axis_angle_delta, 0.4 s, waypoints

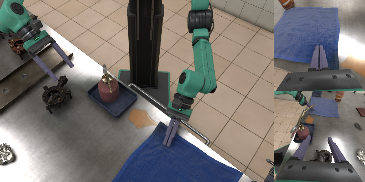R 490 -258 1045, 41 62 -67, 83 -55 0, 62. L 651 112 878, 68 -27 -68, -38 -93 0, 2. Camera 1001 34 1665, -58 -5 -81, -7 100 -1

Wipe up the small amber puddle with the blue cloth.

right position: 0.0 0.0 0.0
left position: 0.0 0.0 -0.2; gripper: 0.0
